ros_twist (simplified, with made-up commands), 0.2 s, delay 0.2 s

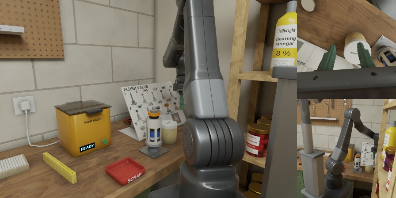R 486 -210 185, 0 -1 -100, -80 60 0, 42. Base. Camera -262 316 417, 89 -40 -21, -41 -91 0

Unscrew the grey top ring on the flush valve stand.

twist: {linear: {x: -0.071, y: 0.248, z: 0.101}, angular: {x: -0.01, y: 0.04, z: -0.83}}
gripper: {position: 0.042}
cmd_vel: {linear: {x: 0.000, y: 0.000}, angular: {z: 0.00}}
